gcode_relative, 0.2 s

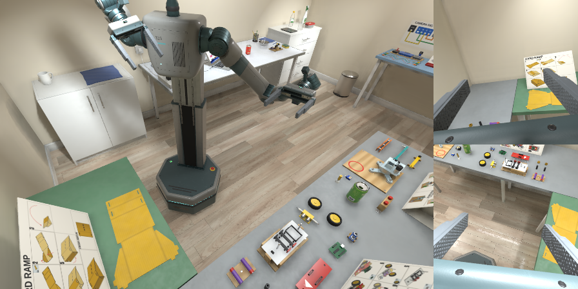R 377 -4 1417, 25 63 -73, 88 -47 -10, 128. L 437 569 1311, 86 -51 -7, -51 -86 -7, 128. Base. Camera 1203 443 1774, -73 -12 -68, -20 98 4

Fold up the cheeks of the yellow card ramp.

T1 G91 G1 X-0.4 Y-0.8 Z0.1
T2 G91 G1 X-0.4 Y-0.7 Z0.5
M100 (base) 19.4 43.1 -2.2
